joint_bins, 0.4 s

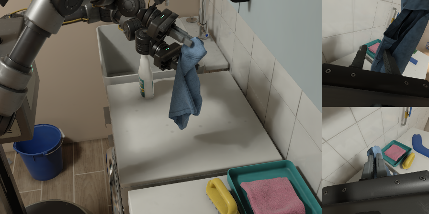R joints 145 -12 -133 86 -79 1 26, 649 -133 425, 75 -52 -41, -57 -82 -1, 7. L joints 92 20 -91 97 -11 -25 97, 668 -87 295, 62 -76 -18, -78 -63 0, 39. Torso joints 703. Base. Camera 389 -1177 995, 12 79 -61, 98 -18 -3

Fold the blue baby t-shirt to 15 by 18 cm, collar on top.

128 128 128 128 128 128 128 18 129 127 125 116 133 155 123 91 128 128 128 128
